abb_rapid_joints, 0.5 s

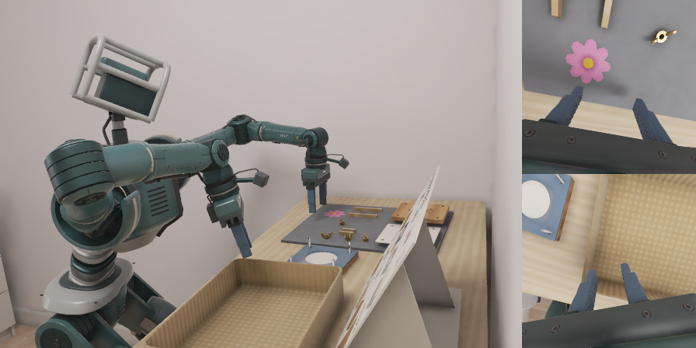R joints 139 56 -121 133 -77 74 60, 363 -199 117, 25 4 -97, 17 -98 0, 36. L joints 107 53 -108 90 -79 87 15, 495 308 48, -3 1 -100, -35 -94 0, 75. Torso joints 246. Base. Camera 563 -1142 493, -16 96 -22, 99 14 -9
T_ROB_R: MoveAbsJ [138.6,56.2,-121.3,133.2,-76.9,73.9,60.5], vmax, fine, tool0;
T_ROB_R: g_MoveTo 35.6;
T_ROB_L: MoveAbsJ [106.8,52.9,-107.6,90.4,-79.4,87.4,14.9], vmax, fine, tool0;
T_ROB_L: g_MoveTo 75.3;
Set_torso [246.2];
Set_base [0.0,0.0,0.0];

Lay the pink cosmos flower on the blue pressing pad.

T_ROB_R: MoveAbsJ [138.6,56.1,-121.3,133.1,-76.9,73.9,60.5], vmax, fine, tool0;
T_ROB_L: MoveAbsJ [105.6,51.6,-107.2,84.7,-79.4,87.0,11.1], vmax, fine, tool0;
